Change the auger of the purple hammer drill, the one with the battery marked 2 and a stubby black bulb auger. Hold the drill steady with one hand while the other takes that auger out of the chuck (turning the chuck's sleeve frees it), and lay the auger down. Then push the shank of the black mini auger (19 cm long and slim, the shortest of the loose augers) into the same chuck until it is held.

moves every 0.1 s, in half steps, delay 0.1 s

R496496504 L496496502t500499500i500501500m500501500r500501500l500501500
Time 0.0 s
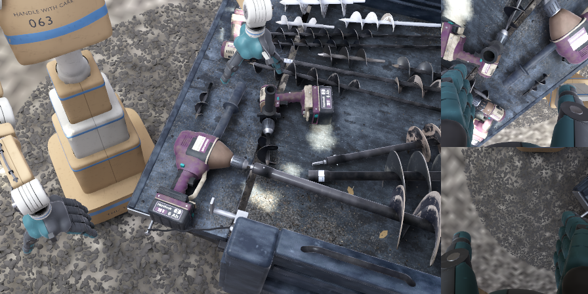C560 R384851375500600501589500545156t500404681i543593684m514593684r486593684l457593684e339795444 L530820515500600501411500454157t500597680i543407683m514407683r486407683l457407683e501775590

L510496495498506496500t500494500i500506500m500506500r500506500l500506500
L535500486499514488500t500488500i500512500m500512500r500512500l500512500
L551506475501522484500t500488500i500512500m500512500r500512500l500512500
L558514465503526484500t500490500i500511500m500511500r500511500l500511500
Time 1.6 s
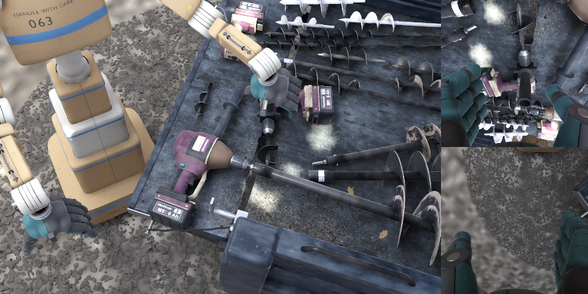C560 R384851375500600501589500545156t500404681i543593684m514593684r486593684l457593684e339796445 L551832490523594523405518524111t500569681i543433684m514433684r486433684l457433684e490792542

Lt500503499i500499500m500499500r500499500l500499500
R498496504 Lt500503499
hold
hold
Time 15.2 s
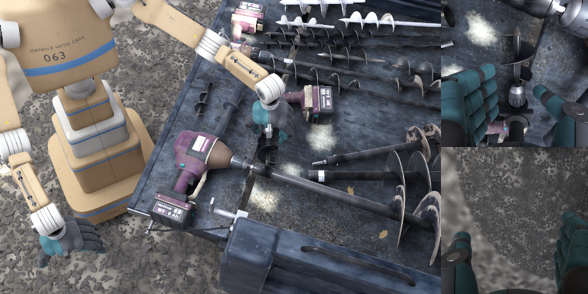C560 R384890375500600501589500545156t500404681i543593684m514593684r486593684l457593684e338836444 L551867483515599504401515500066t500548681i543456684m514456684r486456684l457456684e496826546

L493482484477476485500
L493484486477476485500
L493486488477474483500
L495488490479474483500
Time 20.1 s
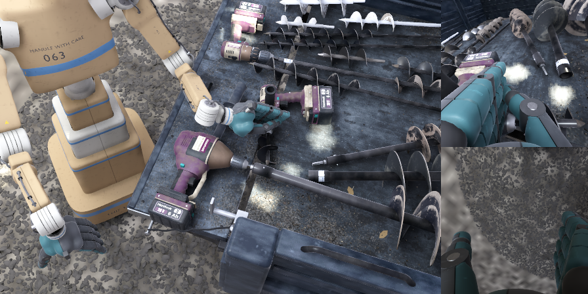C560 R384890375500600501589500545156t500404681i543593684m514593684r486593684l457593684e339836444 L556868488593536507502515401000t500486682i543474697m514474697r486474697l457474697e462863558

L498506502t500471476m500509499r500509499
L498504500m500510499r500510499
Ll500512498
Ll500514498
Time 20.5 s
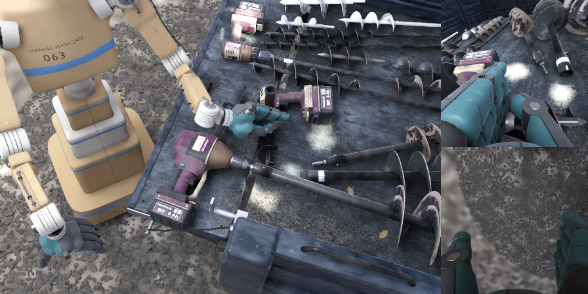C560 R384890375500600501589500545156t500404681i543593684m514593684r486593684l457593684e339836444 L556869488593535507502515401000t500487681i543475697m514475697r486475697l457475697e462864558

Ll500516497
Li500510498m500509499r500509499l500517497
L498502502l500519496
L498506502l500520496
L498510504l500521495
L500514504i500510498l500522495
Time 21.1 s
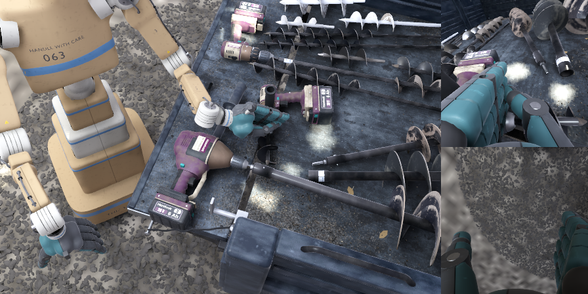C560 R384890375500600501589500545156t500404681i543593684m514593684r486593684l457593684e339835444 L556869488593535507502516401000t500487681i543476697m514476697r486476697l457476697e462864558

L502518504l500524494
L506518502l500525494
L510520503l500526493
L512522503m500509499r500509499l500528493
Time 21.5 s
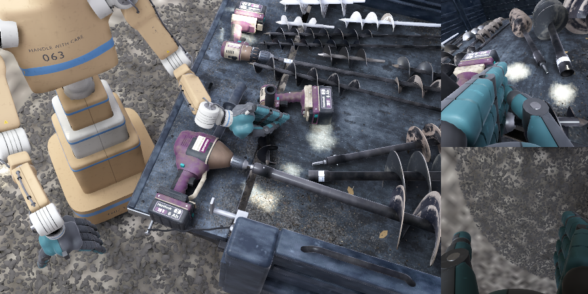C560 R384890375500600501589500545156t500404681i543593684m514593684r486593684l457593684e339835444 L557870488594535507502516401000t500487681i543476697m514476697r486476697l457476697e462863558

L512520505l500529492
L512520505l500530491
L510520505l500532491
Ll500533490
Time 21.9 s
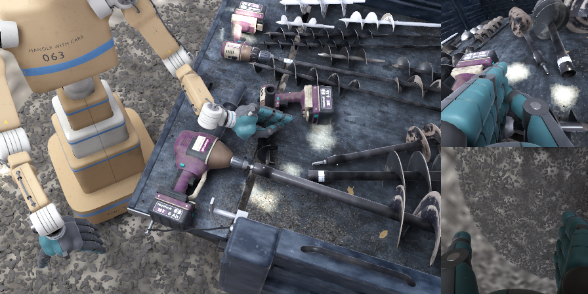C560 R384890375500600501589500545156t500404681i543593684m514593684r486593684l457593684e339835444 L560871488593535508502517401000t500488681i543477697m514477697r486477697l457477697e464862557

Lm500509499r500509499l500534489
Ll500535489
Ll500536488
L504520506l500537488
L510522507
L512522507l500538487
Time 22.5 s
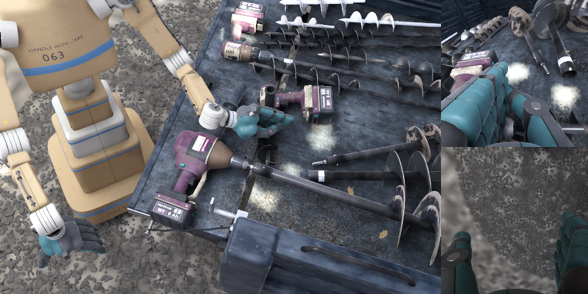C560 R384890375500600501589500545156t500404681i543593684m514593684r486593684l457593684e339835444 L560871488593536508501517401000t500488681i543477697m514477697r486477697l457477697e465862557

L514524509
L512524509m500509499r500509499l500539487
L510522509m500503500r500503500l500539486
L508522508l500540486
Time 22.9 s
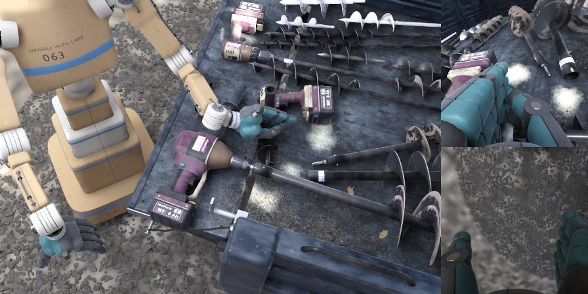C560 R384890375500600501589500545156t500404681i543593684m514593684r486593684l457593684e339835444 L563872488593536507501517401000t500488681i543477697m514477697r486477697l457478697e466861558

L510522507l500541486
L508522506m500504499r500504499l500540487
Ll500541486
Lm500507499r500507499l500542486
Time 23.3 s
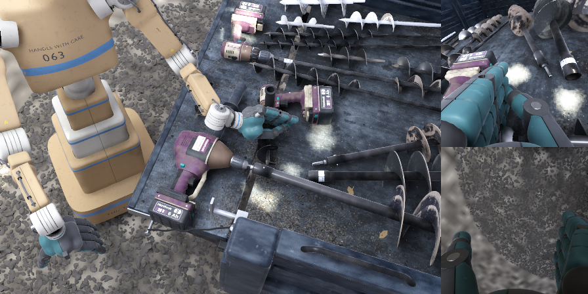C560 R384890375500600501589500545156t500404681i543593684m514593684r486593684l457593684e339835444 L565873488593536507501517401000t500488681i543478697m514478697r486478697l457478697e467860557

Lm500505499r500505499l500541486
Lm500504500r500504500
L502518508l500542485
L506520506l500543485
L512522505m500507499r500507499l500545484
L512522503l500547483
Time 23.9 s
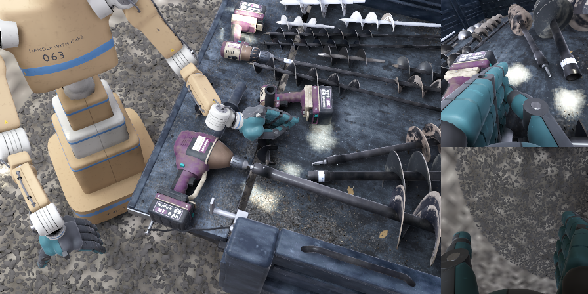C560 R384890375500600501589500545156t500404681i543593684m514593684r486593684l457593684e339835444 L566873488593536507501517401000t500488681i543478697m514477697r486477697l457478697e468860557

L510522503
R500496502 L510520505m500507499r500507499l500548482
L510520505l500548482
L510520505l500549481
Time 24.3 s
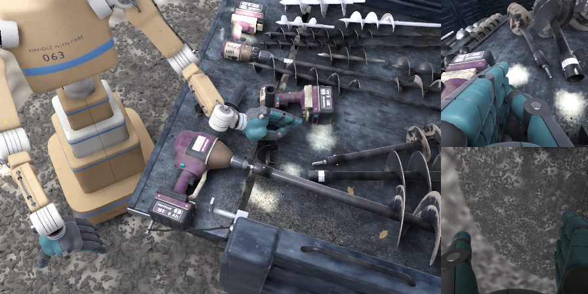C560 R384890375500600501589500545156t500404681i543593684m514593684r486593684l457593684e339835444 L569874488593537507501517401000t500488681i543478697m514478697r486478697l457478697e469859557

L506518504l500550481
Ll500551480
hold
Ll500552479
Ll500553479
L502512506
L500502504l500554478
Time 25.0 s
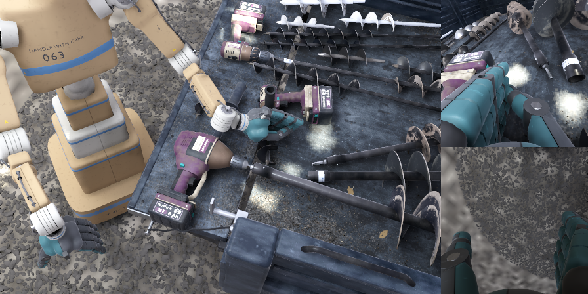C560 R384890375500600501589500545156t500404681i543593684m514593684r486593684l457593684e339835444 L570875488592538507501517402000t500489682i543479697m514478697r486479697l457479697e470858556

L500492504t500469476i500507499m500507499r500507499l500555477
L498484504
L488474503m500507499r500507499l500556477
L476468501m500507499r500507499l500545484
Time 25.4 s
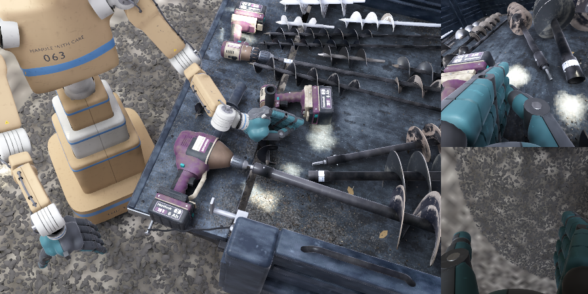C560 R385890375500600501589500545156t500404681i543593684m514593684r486593684l457593684e339835444 L570873488593537507501516401000t500489682i543480697m514479697r486479697l457480697e470859557

L462468500l500517496
L448470499m500505499r500505499l500509498
L438472501t500469476m500504499r500504499l500508499
L430472502l500508499
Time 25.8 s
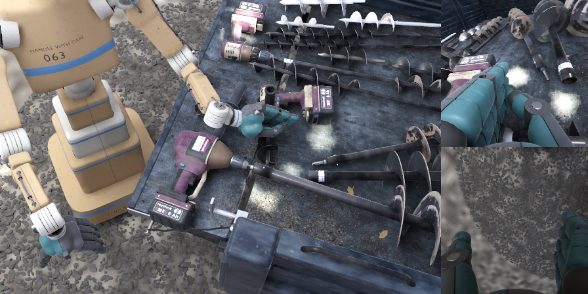C560 R384890375500600501589500545156t500404681i543593684m514593684r486593684l457593684e339836444 L561867487593536507501515401000t500488681i543477697m514477697r486477697l457477697e465862558

L424470504
L422470506m500506499r500506499
L440476507
L472486503m500505499r500505499
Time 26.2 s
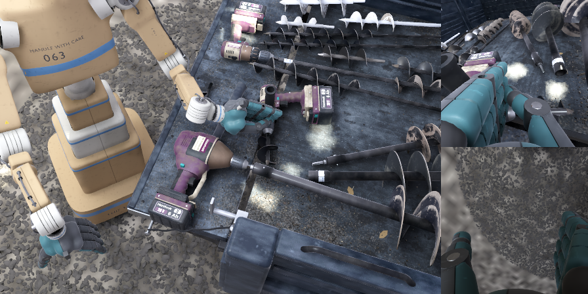C560 R384890375500600501589500545156t500404681i543593684m514593684r486593684l457593684e339835444 L545862488593536506501515401000t500487680i543476697m514476697r486476697l457476697e455867557

L494496502m500504499r500504499
hold
hold
L522506503
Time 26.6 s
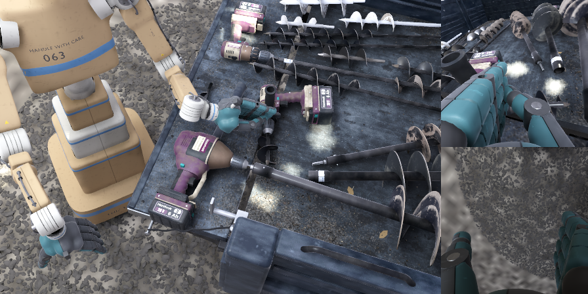C560 R384890375500600501589500545156t500404681i543593684m514593684r486593684l457593684e339835444 L543861488593536507501515401000t500487680i543476697m514476697r486476697l457476697e454867557

L546518506
L552524507
L544520504
L528518501
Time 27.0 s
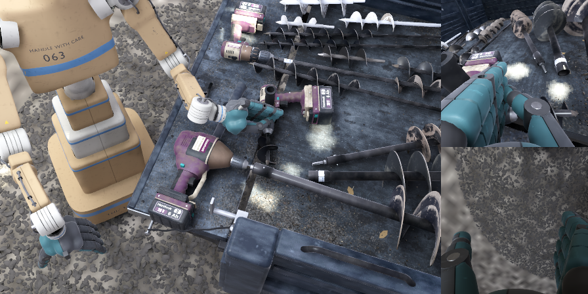C560 R384890375500600501589500545156t500404681i543593684m514593684r486593684l457593684e339835444 L553866489593535507502515401000t500487680i543476697m514476697r486476697l457476697e461864559

L510518501
L500514500
L498510500m500510499r500510499l500507499
L500514502l500509499
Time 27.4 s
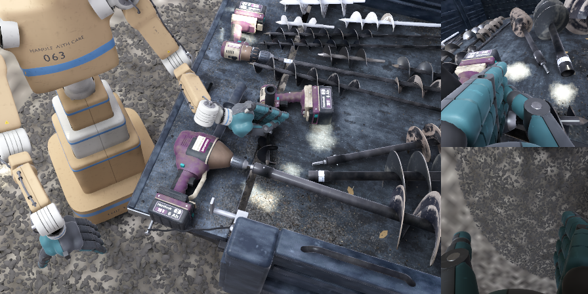C560 R384890375500600501589500545156t500404681i543593684m514593684r486593684l457593684e339835444 L556869489593535507502515401000t500487680i543475697m514475697r486475697l457475697e461864559

L502518502m500509499r500509499l500513498
L506520500i500509499m500510498r500510498l500515497
L510520501i500510498l500516497
L512522503i500509499l500518496
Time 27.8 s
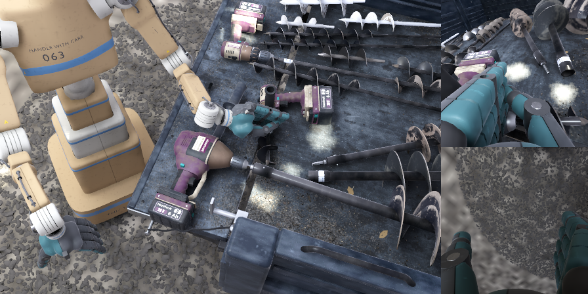C560 R384890375500600501589500545156t500404681i543593684m514593684r486593684l457593684e339835444 L557870489594534507502516401000t500487680i543476697m514476697r486476697l457476697e462863558

L512522503i500510498m500508499r500508499
L512522503m500505499r500505499
L512522505l500518496
L514524505m500505499r500505499l500520496
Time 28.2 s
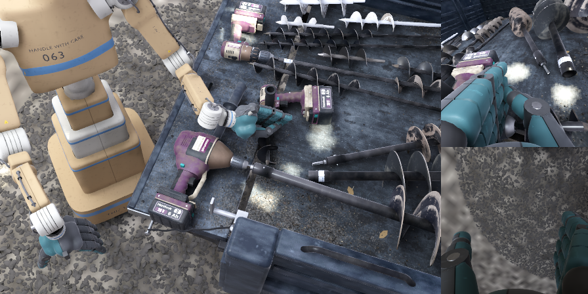C560 R384890375500600501589500545156t500404681i543593684m514593684r486593684l457593684e339835444 L560871488593535507501517401000t500487680i543476697m514476697r486476697l457476697e464862558

L516524505m500501500r500501500l500524495
Lt500471478m500507499r500507499l500525494
L502520506l500527494
Lm500508499r500508499l500528493
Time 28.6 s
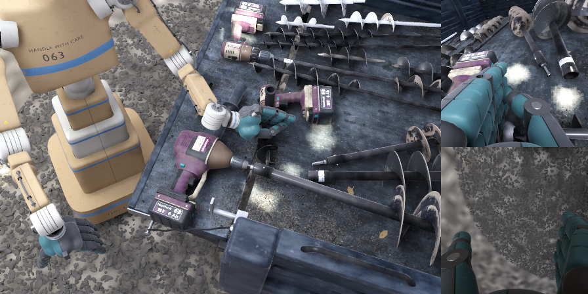C560 R384890375500600501589500545156t500404681i543593684m514593684r486593684l457593684e339835444 L562872488593535507501517401000t500487680i543476697m514476697r486476697l457476697e466861558

Ll500529493
Ll500530493
L504520504m500501500r500501500l500531492
L510524505m500502500r500502500l500529493
L514524505m500503500r500503500l500531492
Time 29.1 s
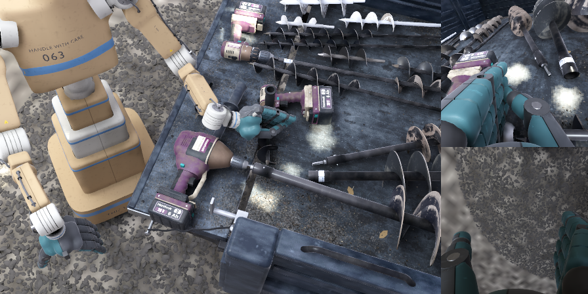C560 R384890375500600501589500545156t500404681i543593684m514593684r486593684l457593684e339835444 L563872488593536507501517401000t500487680i543476697m514476697r486476697l457476697e466861558

L512524505l500532492
L512524505l500534491
L512524505m500510499r500510499l500535490
L512524505l500537490
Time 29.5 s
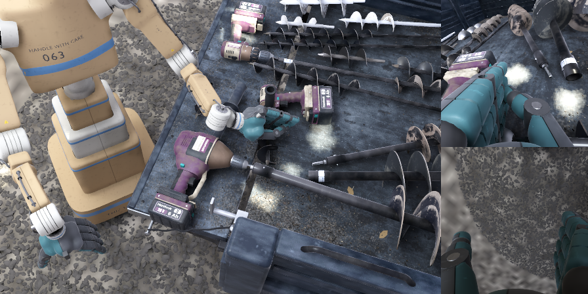C560 R384890375500600501589500545156t500404681i543593684m514593684r486593684l457593684e339835444 L567874488593536507501517402000t500487680i543476697m514476697r486476697l457476697e468860557

L510522505l500538489
L506520504l500539489
Lm500507499r500507499l500539488
Ll500540488
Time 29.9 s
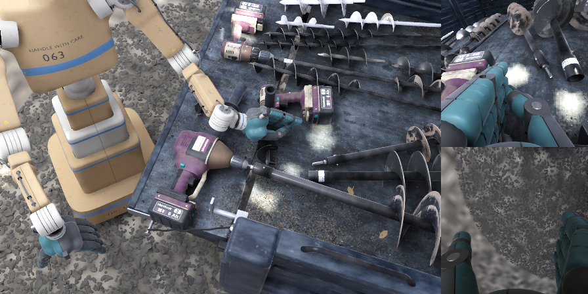C560 R384890375500600501589500545156t500404681i543593684m514593684r486593684l457593684e339835444 L568874488593537507501517402000t500487680i543477697m514477697r486477697l457477697e469859557

Ll500541487
Ll500542486
L498508506l500544486
L498496506l500545485
L496488506l500546484
L492478504l500547484
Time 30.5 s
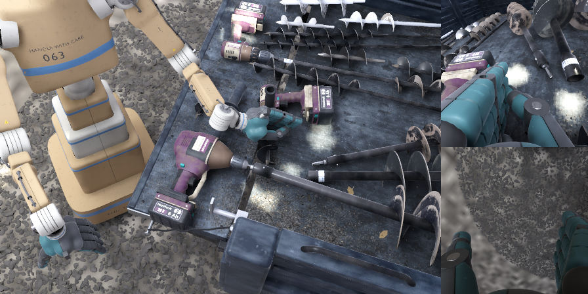C560 R384890375500600501589500545156t500404681i543593684m514593684r486593684l457593684e339835444 L569874488592537507501517401000t500488680i543477697m514477697r486477697l457477697e469859557

L478470501l500547483
L464466498l500526493
L446468499l500513497
L432468500t500470477l500510498
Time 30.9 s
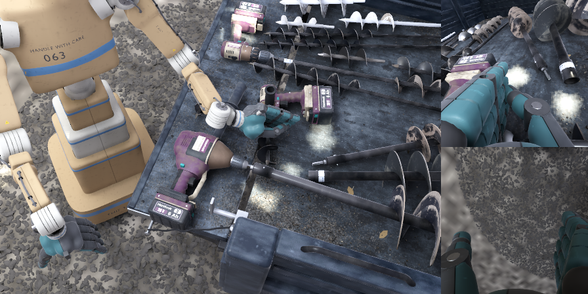C560 R384890375500600501589500545156t500404681i543593684m514593684r486593684l457593684e339836444 L563869488593536507501515401000t500487680i543477697m514477697r486477697l457477697e466861558

L422466504l500509498
L418464504t500471477
L420468506
L430472504
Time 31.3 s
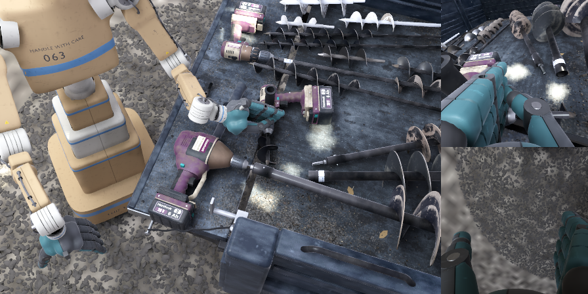C560 R384890375500600501589500545156t500404681i543593684m514593684r486593684l457593684e339835444 L546862488593536506501515401000t500486680i543475697m514475697r486475697l457475697e455867557

L458482504
hold
L498496502
hold
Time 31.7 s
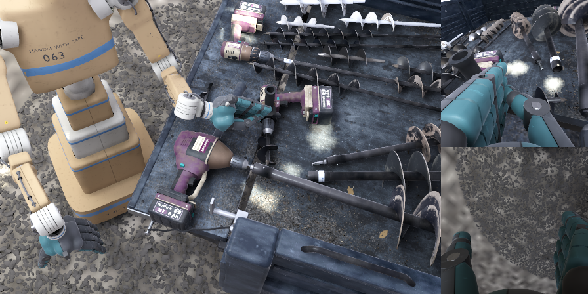C560 R384890375500600501589500545156t500404681i543593684m514593684r486593684l457593684e339835444 L539859489593536507501515401000t500486680i543475697m514475697r486475697l457475697e451868556

L502498502
L528510503
L554522505
L566528505
